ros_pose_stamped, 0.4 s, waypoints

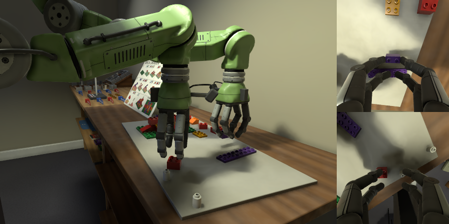R 366 -162 825, 0 0 -100, -56 -83 0, 43, tips 18 -29 147, 18 29 146, -18 28 147, -18 -29 146. L 580 -86 809, 0 0 -100, 99 13 0, 27, tips 18 21 147, 18 -22 147, -18 -11 144, -18 12 144. Base. Camera 174 -596 1018, 37 90 -23, 93 -38 0
right_pose: {position: {x: 0.3665, y: -0.1620, z: 0.8252}, orientation: {x: -0.957, y: 0.291, z: 0.002, w: 0.000}}
right_gripper: {position: 0.0426}
right_thumb: {thumb_x: 0.0183, thumb_y: -0.0294, thumb_z: 0.1466}
right_index: {index_x: 0.0184, index_y: 0.0292, index_z: 0.1464}
right_middle: {middle_x: -0.0184, middle_y: 0.0284, middle_z: 0.1466}
right_ring: {ring_x: -0.0184, ring_y: -0.0287, ring_z: 0.1464}
left_pose: {position: {x: 0.5800, y: -0.0861, z: 0.8094}, orientation: {x: 0.659, y: 0.752, z: 0.001, w: 0.002}}
left_gripper: {position: 0.0275}
left_thumb: {thumb_x: 0.0183, thumb_y: 0.0211, thumb_z: 0.1466}
left_index: {index_x: 0.0184, index_y: -0.0223, index_z: 0.1466}
left_middle: {middle_x: -0.0184, middle_y: -0.0112, middle_z: 0.1437}
left_ring: {ring_x: -0.0184, ring_y: 0.0122, ring_z: 0.1437}
base: {forward: 0.0000, left: 0.0000, turn_left: 0.000}

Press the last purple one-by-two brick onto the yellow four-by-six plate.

right_pose: {position: {x: 0.3662, y: -0.1614, z: 0.8255}, orientation: {x: -0.955, y: 0.298, z: 0.001, w: 0.000}}
right_gripper: {position: 0.0417}
right_thumb: {thumb_x: 0.0183, thumb_y: -0.0300, thumb_z: 0.1466}
right_index: {index_x: 0.0184, index_y: 0.0294, index_z: 0.1464}
right_middle: {middle_x: -0.0184, middle_y: 0.0275, middle_z: 0.1458}
right_ring: {ring_x: -0.0184, ring_y: -0.0288, ring_z: 0.1463}
left_pose: {position: {x: 0.5226, y: -0.0008, z: 0.8489}, orientation: {x: 0.656, y: 0.755, z: 0.000, w: 0.000}}
left_gripper: {position: 0.0106}
left_thumb: {thumb_x: 0.0183, thumb_y: 0.0001, thumb_z: 0.1376}
left_index: {index_x: 0.0184, index_y: 0.0070, index_z: 0.1330}
left_middle: {middle_x: -0.0184, middle_y: 0.0066, middle_z: 0.1342}
left_ring: {ring_x: -0.0184, ring_y: -0.0062, ring_z: 0.1342}
base: {forward: -0.0006, left: -0.0010, turn_left: 0.000}
